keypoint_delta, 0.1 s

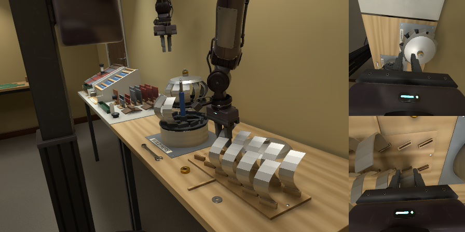R 138 339 793, 5 100 5, -46 -2 89, 34. L -44 51 1394, 0 100 -1, 89 1 46, 22. Base. Camera 1183, -2 29 96, 100 8 0

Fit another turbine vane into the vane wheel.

R490480508495499512501499487 L500500500500500499500500499 B500500500
